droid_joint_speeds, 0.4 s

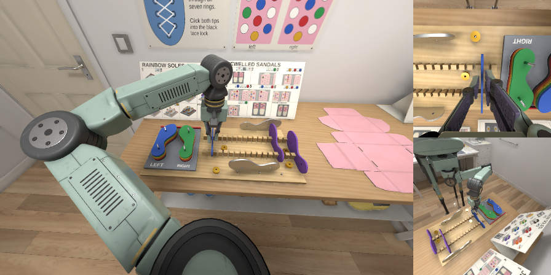R joints -62 106 71 117 67 98 121, 624 0 116, 0 0 -100, 0 100 0, 12. Torso joints 584. Base. Head 3 45. Camera 237 4 496, 71 4 -71, 5 -100 0

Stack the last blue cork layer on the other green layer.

[0.00, -0.04, 0.06, 0.05, 0.06, -0.04, -0.01, 0.90, 0.000, 0.000, 0.000, 0.000, 0.00, 0.00]
